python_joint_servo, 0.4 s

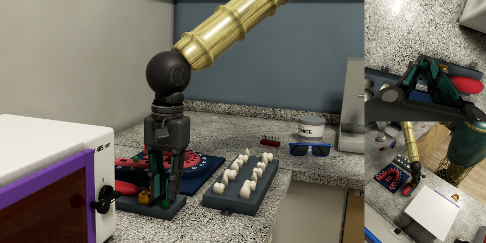R joints 121 16 50 108 -65 -55 -39, 666 40 63, 0 1 -100, 93 37 0, 21. Torso joints 666. Base. Camera 117 578 380, 67 -71 -23, -72 -69 2
arm.servo_j([2.113, 0.276, 0.873, 1.876, -1.137, -0.955, -0.683])
arm.gripper.move(0.021)
torso.move(0.666)
base.move(0.000, 0.000, 0.000)

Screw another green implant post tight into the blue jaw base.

arm.servo_j([2.094, 0.260, 0.852, 1.870, -1.154, -0.929, -0.673])
arm.gripper.move(0.018)
